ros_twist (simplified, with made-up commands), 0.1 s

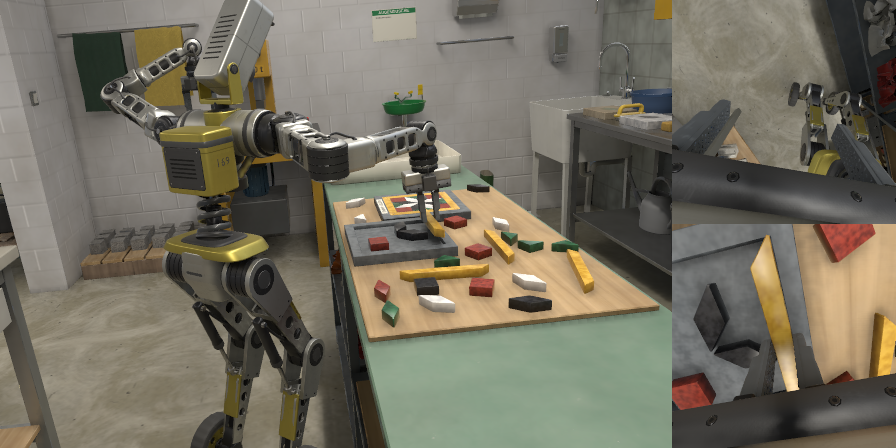R 157 -549 937, 5 -6 -100, 62 -78 8, 21. L 281 339 1180, 0 0 -100, 0 -100 0, 110. Base. Camera -1076 -1127 1368, 78 55 -31, 55 -83 -8

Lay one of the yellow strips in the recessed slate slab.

right_twist: {linear: {x: 0.000, y: -0.002, z: -0.023}, angular: {x: 0.00, y: 0.00, z: 0.00}}
right_gripper: {position: 0.012}
left_twist: {linear: {x: 0.000, y: 0.000, z: 0.000}, angular: {x: 0.00, y: 0.00, z: 0.00}}
left_gripper: {position: 0.110}
cmd_vel: {linear: {x: 0.000, y: 0.000}, angular: {z: 0.00}}
